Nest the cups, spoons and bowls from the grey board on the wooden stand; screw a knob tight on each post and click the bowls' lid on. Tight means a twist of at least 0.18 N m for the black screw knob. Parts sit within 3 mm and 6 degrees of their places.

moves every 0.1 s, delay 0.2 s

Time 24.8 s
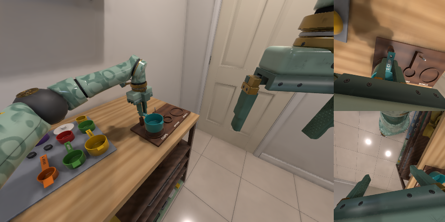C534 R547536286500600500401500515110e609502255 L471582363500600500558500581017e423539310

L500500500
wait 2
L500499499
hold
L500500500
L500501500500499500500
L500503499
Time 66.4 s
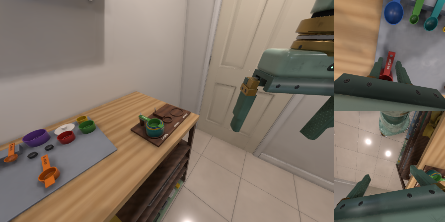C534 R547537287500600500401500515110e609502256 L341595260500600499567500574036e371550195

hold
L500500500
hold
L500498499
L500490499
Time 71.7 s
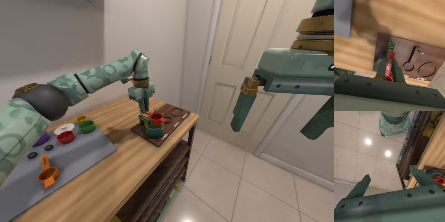C534 R547537286500600500401500515110e609502255 L473577362500600500558500581017e424535310

L495503503
L498503500
L500505499
L500508499
L500510499
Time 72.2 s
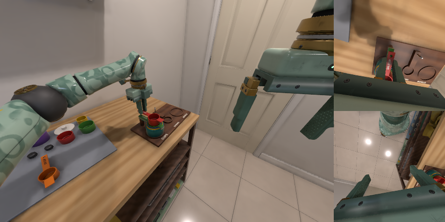C534 R547537286500600500401500515110e609502255 L470579364500600501558500581017e423537310

L500509500
L500506500
hold
L500500499
hold
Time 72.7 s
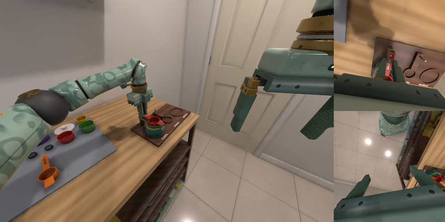C534 R547537286500600500401500515110e609502255 L470583364500600501558500581017e423539310

hold
L500499499500501500500
L500500499
L500501499
L500503499
L500504499
L500505499
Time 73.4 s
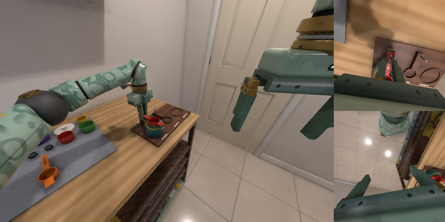C534 R547537286500600500401500515110e609502255 L471584364500600500559500581017e423539310

L500504499
hold
hold
L500501500500500500519
hold
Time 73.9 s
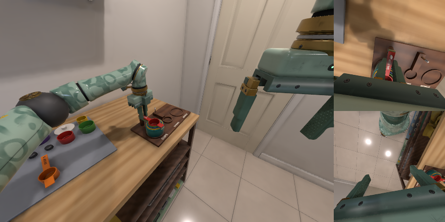C534 R547537286500600500401500515110e609502256 L471585364500600501559499581017e422541310

hold
hold
L500493498
L499482498
L488476492499500500500
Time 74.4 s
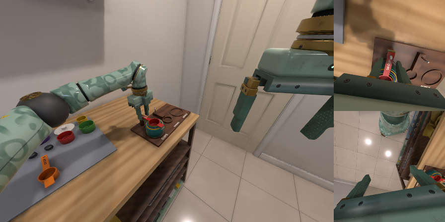C534 R547537286500600500401500515110e609502255 L471586364500600500559500581036e422541310

L472477482
L458485474500501500500
L451494469
L449499467499502500500
L449500467499503500500
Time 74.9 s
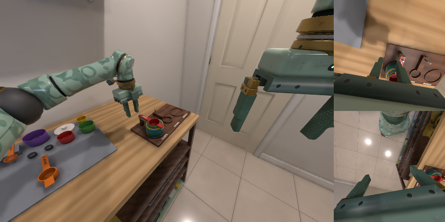C534 R547537286500600500401500515110e609502255 L458576356500600501560499580036e411536306

L448500466
L449501467499502500500
L448501466499503500500
L449501467499503500500
L448500467499502501500
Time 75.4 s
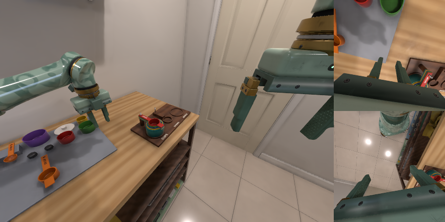C534 R547537286500600500401500515110e609502256 L430577339501600501563499578036e384538288

L449500467499502501500
L450505467499503500500
L451512468499503500500
L456519472
L464524477500501501500
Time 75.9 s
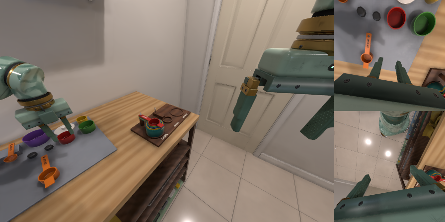C534 R547537286500600500401500515110e609502256 L400579320501600500567499574036e365542259

L473524482
L481518487
L489510493
L495505497
hold
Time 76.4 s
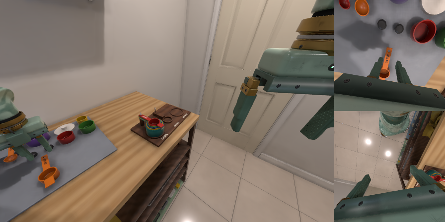C534 R547537286500600500401500515110e609502256 L387589312500600500568500574036e362545245

L500500499
hold
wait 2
L500507499
L501515499500499500500
L501516498
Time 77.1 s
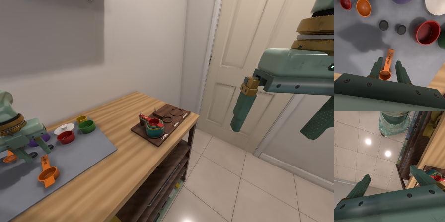C534 R547537286500600500401500515110e609502256 L387590311500600500568500574036e362545244

L501512499
L500507499
L500503500
hold
hold
